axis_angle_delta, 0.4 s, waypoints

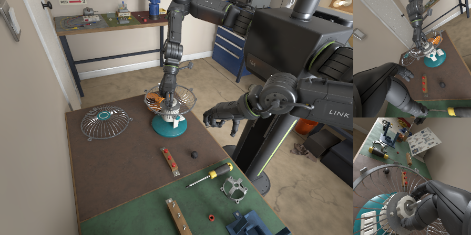R 450 -146 147, -1 -1 -100, 59 81 -2, 43, tips 11 10 104, 20 66 105, 5 66 105, -9 36 47, -19 36 42. L 431 151 258, 0 0 -100, -50 87 0, 66, tips 13 0 105, 20 -78 106, 5 -78 105, -8 -34 56, -18 -33 50. Base. Camera 740 428 651, -36 -64 -68, -89 44 6

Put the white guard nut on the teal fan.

right position: 0.1 -0.3 0.0; rotation: 0.00 -0.01 -1.00 55.3; gripper: 2.9; thumb: 0.5 2.3 -0.4; index: -0.2 -1.2 -0.2; middle: 0.0 -1.0 -0.3; ring: 0.1 -0.1 0.1; little: 0.0 0.0 0.0
left position: -0.1 -0.1 0.1; gripper: 6.5; thumb: 0.0 -0.1 0.0; index: 0.0 0.0 0.0; ring: 0.0 0.0 0.0; little: 0.0 0.0 -0.1
base: 0.0 0.0 0.0
